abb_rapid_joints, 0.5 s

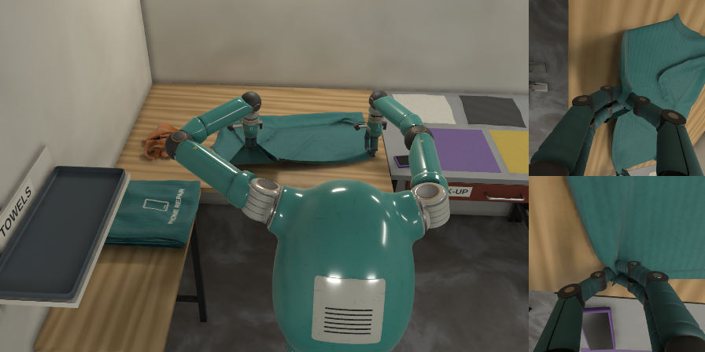R joints 113 34 -84 35 98 -85 16, 693 -165 831, 1 0 -100, 99 15 1, 0, tips 0 -12 146, 12 5 147, -12 5 147. L joints 99 85 -59 109 87 -87 -123, 543 309 939, 26 4 -96, 95 14 27, 0, tips 0 19 144, 12 5 144, -12 4 145. Torso joints 385. Base. Camera -1024 170 2074, 77 4 -63, 6 -100 0
T_ROB_R: MoveAbsJ [113.3,34.4,-84.0,34.7,98.2,-84.9,15.6], vmax, fine, tool0;
T_ROB_R: g_MoveTo 0.0;
T_ROB_R: Set_thumb [0.0,-12.0,145.8];
T_ROB_R: Set_index [11.5,4.8,146.8];
T_ROB_R: Set_middle [-11.5,4.9,147.1];
T_ROB_L: MoveAbsJ [99.4,85.4,-59.2,108.9,87.2,-87.3,-123.1], vmax, fine, tool0;
T_ROB_L: g_MoveTo 0.0;
T_ROB_L: Set_thumb [0.0,19.3,143.8];
T_ROB_L: Set_index [11.5,5.2,143.9];
T_ROB_L: Set_middle [-11.5,4.2,145.0];
Set_torso [385.0];
Set_base [0.0,0.0,0.0];

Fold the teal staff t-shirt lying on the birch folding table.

T_ROB_R: MoveAbsJ [113.6,40.3,-83.6,46.2,95.6,-79.3,21.8], vmax, fine, tool0;
T_ROB_R: Set_thumb [0.0,15.1,131.0];
T_ROB_R: Set_index [11.5,-16.3,136.1];
T_ROB_R: Set_middle [-11.5,-16.1,136.1];
T_ROB_L: MoveAbsJ [102.4,80.8,-58.6,98.7,85.6,-89.5,-128.8], vmax, fine, tool0;
T_ROB_L: Set_thumb [0.0,14.0,141.9];
T_ROB_L: Set_index [11.5,8.4,142.1];
T_ROB_L: Set_middle [-11.5,8.9,142.6];
